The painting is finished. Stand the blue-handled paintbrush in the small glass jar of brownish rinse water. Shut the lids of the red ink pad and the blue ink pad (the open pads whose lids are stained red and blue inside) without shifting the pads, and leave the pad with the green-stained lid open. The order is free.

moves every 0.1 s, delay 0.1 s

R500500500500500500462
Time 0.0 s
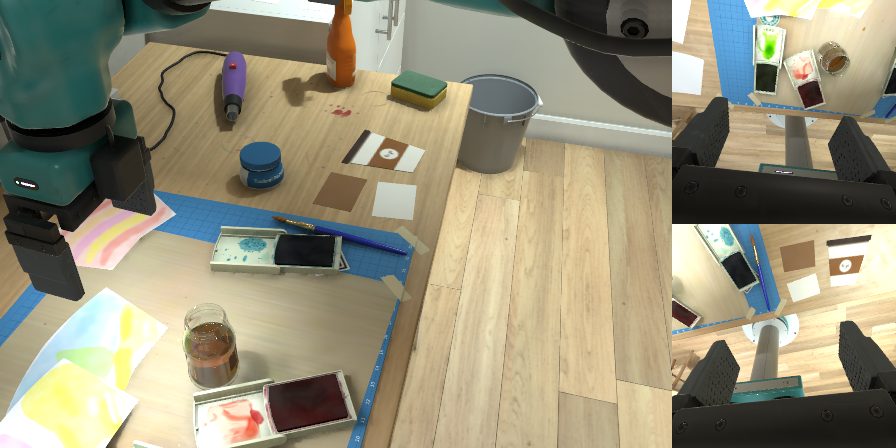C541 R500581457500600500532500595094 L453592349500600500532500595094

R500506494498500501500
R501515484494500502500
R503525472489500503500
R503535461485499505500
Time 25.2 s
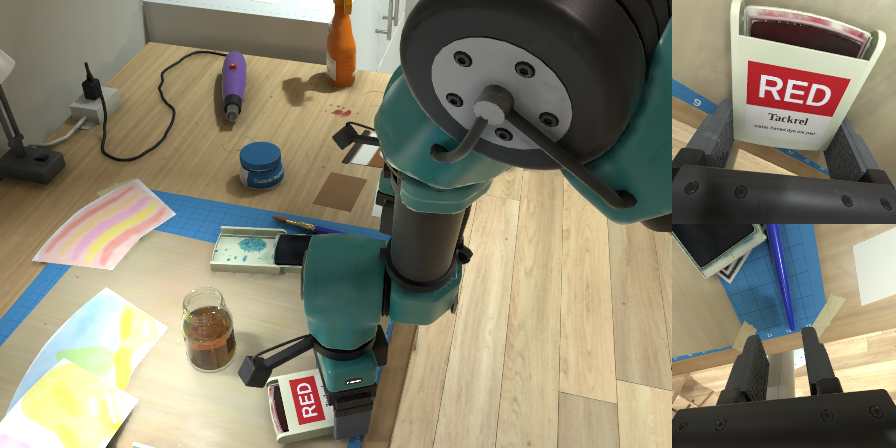C541 R522654430492600502537501593034 L502668367500600500476500597081

hold
hold
R500500500 L499501500
L497500499
L496500499
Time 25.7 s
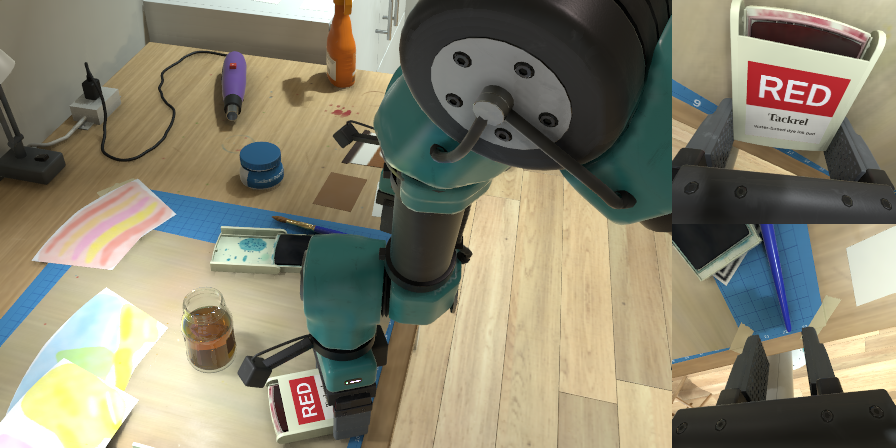C541 R522654430492600503537500593034 L502668367500600500476500597081

L497500499
L498500500
hold
L500500500
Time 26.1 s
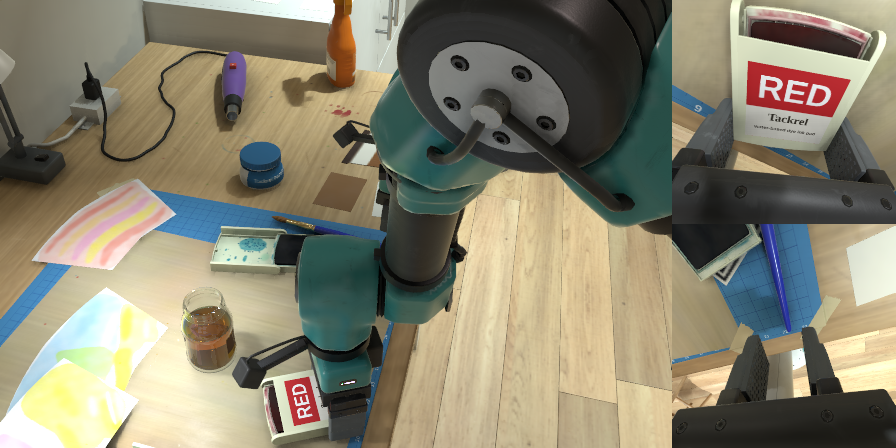C541 R522654430492600503537500593034 L500668367500600500476500597080

hold
L500500500500500500514
L500500500500500500504
hold
hold
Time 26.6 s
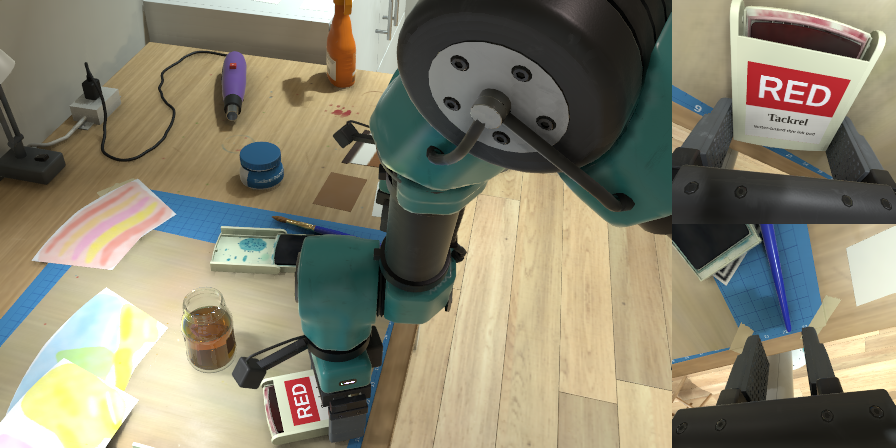C541 R522654430492600503537500593034 L500668367500600500476500597084

R499501500500500500494 L500498500
R495504502 L500489500
R490508505 L500478500
R484512508 L497466497
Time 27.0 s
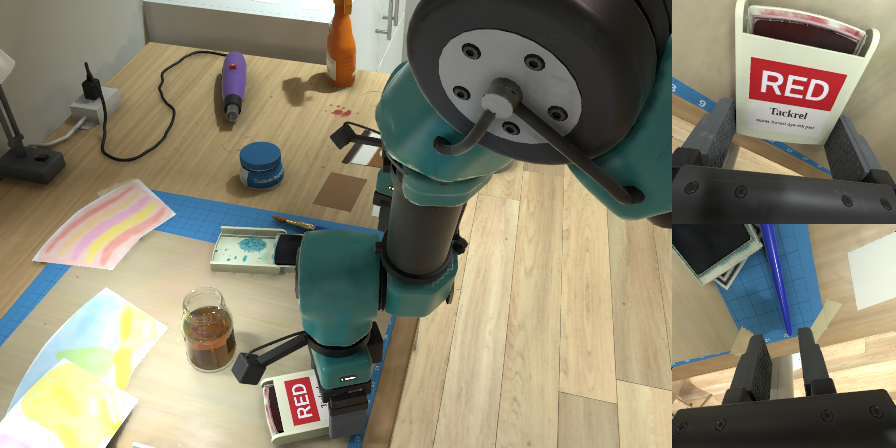C541 R520656431492600503537500593028 L500665366500600500476500597084

R480515510 L493460493500500500509
R481517509 L487460488
R485518506 L483463485
R492516503 L485471486
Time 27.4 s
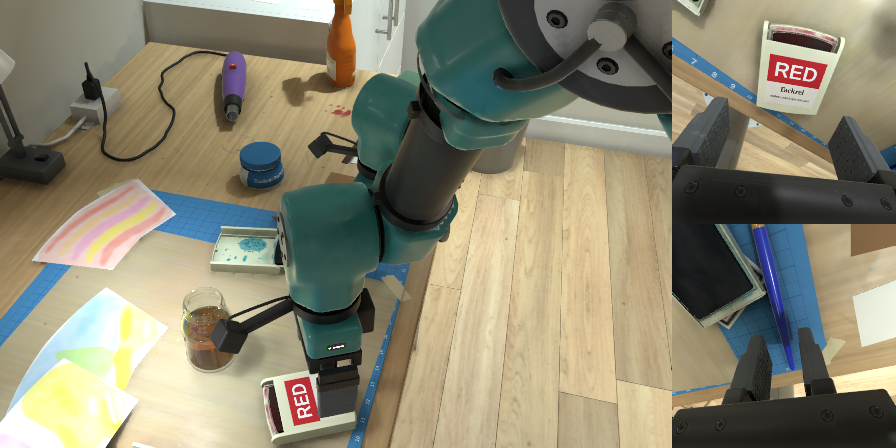C541 R512663434492600503537500593028 L496648362500600500476499597093

R498512501 L489480490
R500506500 L495490495
R500502500 L498497498
hold
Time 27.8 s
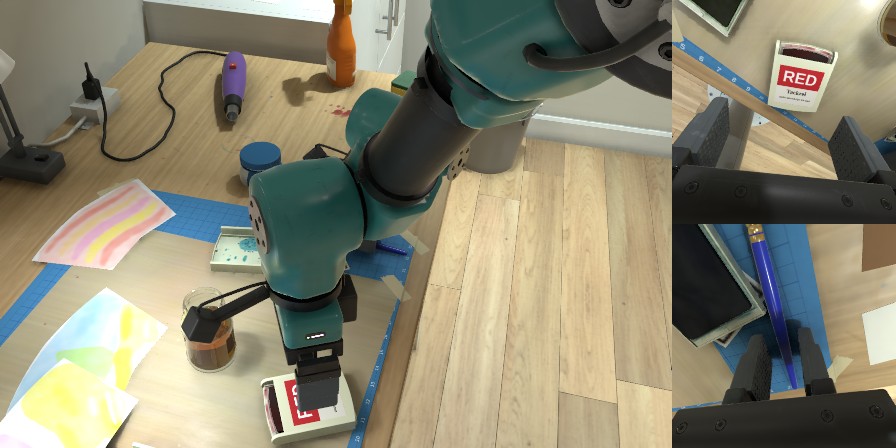C541 R511667435492600503537500593028 L493641359500600500476500597093

hold
hold
R500502500
R500505500
R500506500
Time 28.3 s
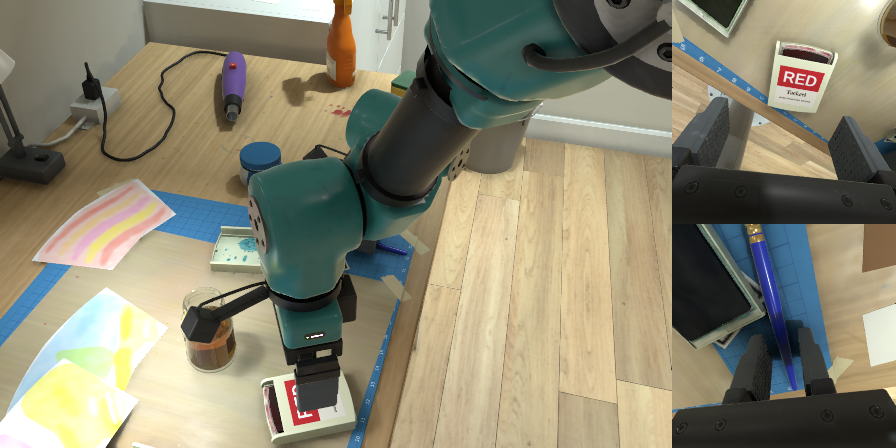C541 R511668435492600503537500593028 L492641359500600500476500597093

R500505500
R500505500
R500500500
hold
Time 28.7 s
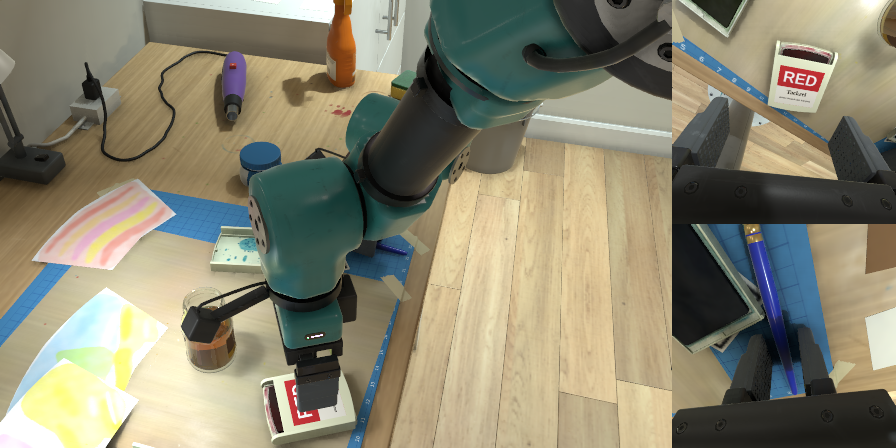C541 R511669435492600503537500593028 L492641359500600500476500597093

hold
hold
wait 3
R500499500500500500472
hold
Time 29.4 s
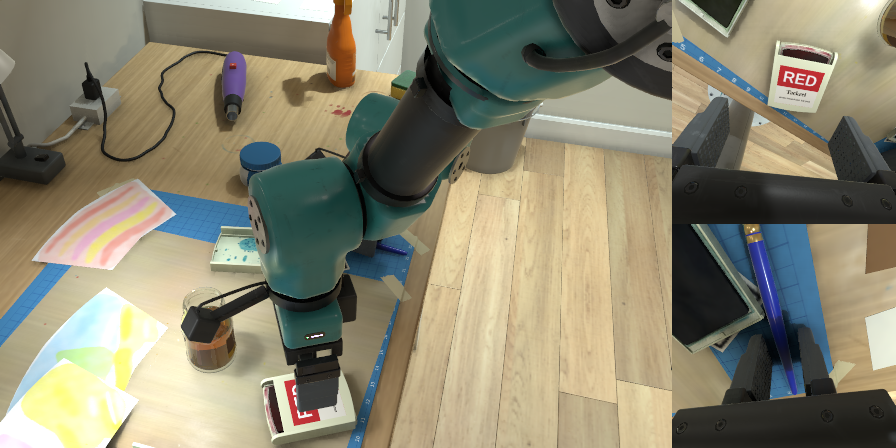C541 R511669435492600503537500593028 L492641359500600500476500597093

hold
hold
hold
hold
